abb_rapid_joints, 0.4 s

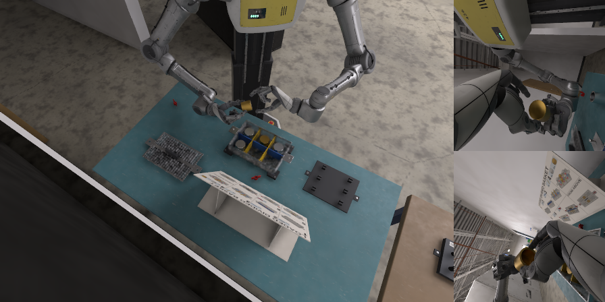R joints -9 45 -54 107 23 43 100, 364 -125 1043, 0 93 38, 100 0 0, 23, tips 14 23 134, 16 77 135, 7 48 68, -11 47 60. L joints 21 32 -43 111 128 -60 -121, 365 -71 1067, 0 -93 -38, 70 27 -66, 37, tips 13 -14 134, 16 -87 135, 7 -47 80, -11 -43 71. Torso joints 923. Base. Camera 1017 -243 1843, -49 3 -87, 11 99 -3
T_ROB_R: MoveAbsJ [-9.4,45.4,-54.5,107.3,22.6,42.9,99.6], vmax, fine, tool0;
T_ROB_R: g_MoveTo 23.4;
T_ROB_R: Set_thumb [14.0,22.9,134.0];
T_ROB_R: Set_index [15.7,76.9,135.2];
T_ROB_R: Set_middle [6.8,48.2,67.9];
T_ROB_R: Set_ring [-10.9,46.9,60.2];
T_ROB_L: MoveAbsJ [21.4,31.6,-43.2,110.9,128.1,-60.0,-121.2], vmax, fine, tool0;
T_ROB_L: g_MoveTo 37.1;
T_ROB_L: Set_thumb [12.6,-13.9,133.9];
T_ROB_L: Set_index [16.3,-86.9,135.4];
T_ROB_L: Set_middle [7.1,-47.4,80.4];
T_ROB_L: Set_ring [-10.6,-43.0,70.8];
Set_torso [923.0];
Set_base [0.0,0.0,0.0];

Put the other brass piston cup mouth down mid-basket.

T_ROB_R: MoveAbsJ [-9.4,45.5,-54.5,107.3,22.7,43.0,99.7], vmax, fine, tool0;
T_ROB_R: g_MoveTo 7.9;
T_ROB_R: Set_thumb [15.0,57.9,122.0];
T_ROB_R: Set_index [21.9,41.5,121.4];
T_ROB_R: Set_middle [6.8,47.5,68.4];
T_ROB_R: Set_ring [-10.9,46.3,60.3];
T_ROB_L: MoveAbsJ [20.2,28.2,-42.9,107.0,128.8,-62.1,-125.4], vmax, fine, tool0;
T_ROB_L: g_MoveTo 34.0;
T_ROB_L: Set_thumb [12.6,-12.8,133.9];
T_ROB_L: Set_index [16.3,-84.8,135.5];
T_ROB_L: Set_middle [6.1,-47.4,80.4];
T_ROB_L: Set_ring [-10.6,-43.2,70.5];
Set_base [0.1,0.0,0.0];
